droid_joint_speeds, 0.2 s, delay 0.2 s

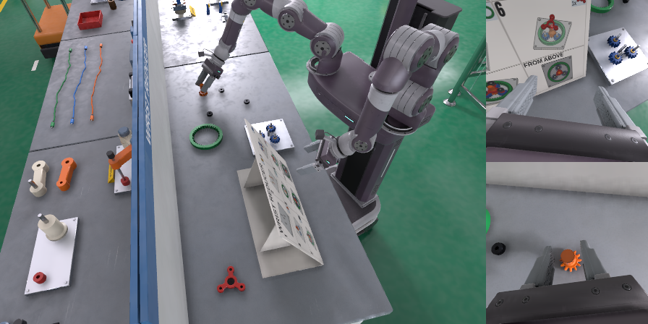R joints 59 63 -4 97 94 37 34, 444 -558 49, 70 1 -72, 3 -100 1, 44. L joints 8 -6 64 116 114 42 9, 357 92 112, 44 -55 -71, -78 -62 1, 94. Torso joints 699. Base. Camera 873 603 974, -30 -56 -77, -85 52 -4

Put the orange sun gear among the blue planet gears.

[0.00, 0.00, 0.00, 0.00, 0.00, 0.00, 0.00, 0.53, 0.00, 0.00, 0.00, 0.00, 0.00, 0.00, 0.00, 0.00, 0.000, 0.000, 0.000, 0.00]
